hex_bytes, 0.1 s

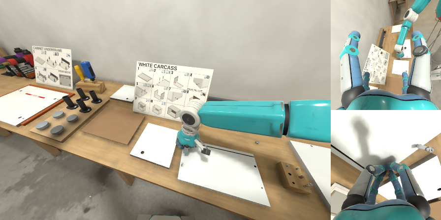R 89 452 251, 1 100 0, -97 1 24, 5, tips 0 -6 123, 10 0 123, 0 12 124, -7 0 122. L -179 -122 295, 88 47 6, 25 -36 -90, 126, tips 0 73 123, 73 0 123, 0 -73 123, -73 0 123. Base. Head 2 42. Camera 480, 0 67 74, 100 0 0

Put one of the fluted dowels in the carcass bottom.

800800800800800800EC88007EA8028138008038008148037E5800802800800800800800800000800800800800800800800800800800800800800800800800800
